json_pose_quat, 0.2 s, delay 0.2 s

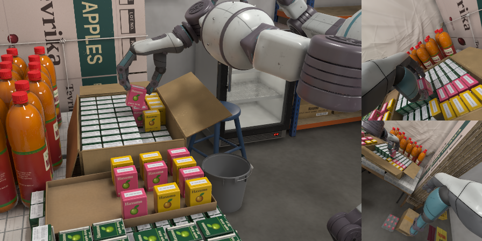R 452 -559 427, 0 0 -100, 100 0 0, 119, tips 21 -14 152, 30 130 154, 6 130 155. L 845 -218 282, 33 -1 -94, -94 1 -33, 42, tips 21 -24 154, 34 -86 155, 9 -87 154. Base. Camera 992 775 622, -24 -88 -41, -96 26 0
{"right": {"position": [0.452, -0.559, 0.427], "rotation": [0.000, -0.707, -0.707, 0.000], "gripper": 0.119, "thumb": [0.021, -0.014, 0.152], "index": [0.030, 0.130, 0.154], "middle": [0.006, 0.130, 0.155]}, "left": {"position": [0.845, -0.218, 0.282], "rotation": [0.115, -0.692, 0.702, -0.121], "gripper": 0.042, "thumb": [0.021, -0.024, 0.154], "index": [0.034, -0.086, 0.155], "middle": [0.009, -0.087, 0.154]}, "base": [0.000, 0.000, 0.000]}

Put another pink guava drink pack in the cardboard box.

{"right": {"position": [0.451, -0.559, 0.427]}, "left": {"position": [0.842, -0.218, 0.262], "rotation": [0.106, -0.694, 0.700, -0.131], "gripper": 0.027, "thumb": [0.021, -0.034, 0.152], "index": [0.033, -0.081, 0.154], "middle": [0.009, -0.082, 0.153]}}
